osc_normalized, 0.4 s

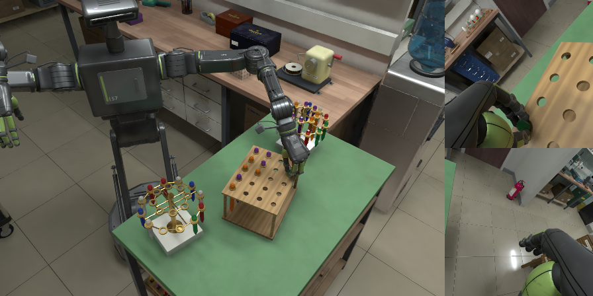R 397 -297 414, -1 0 -100, 100 0 -1, 96, tips 15 -12 123, 21 106 124, 4 106 125, -13 107 122, -28 104 102. L 542 523 171, 0 -1 -100, -96 -29 0, 10, tips 15 -34 125, 24 -58 126, 6 -58 126, -10 -40 61, -21 -39 55. Base. Camera 1297 84 1067, -71 18 -68, 25 97 0

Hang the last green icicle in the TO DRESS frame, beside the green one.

[0.002, 0.004, 0.000, 0.000, 0.000, 0.000, -1.00, 0.000, 0.000, 0.000, 0.000, 0.000, 0.000, 0.000, 0.000, 0.000, 0.000, 0.000, 0.000, 0.000, 0.000, 0.000, 0.002, -0.009, 0.415, 0.000, 0.000, 0.000, 1.00, 0.000, 0.000, 0.000, 0.000, 0.000, 0.000, 0.000, 0.000, 0.000, 0.000, -0.006, -0.002, 0.000, 0.000, 0.000, 0.000, 0.000, 0.000]
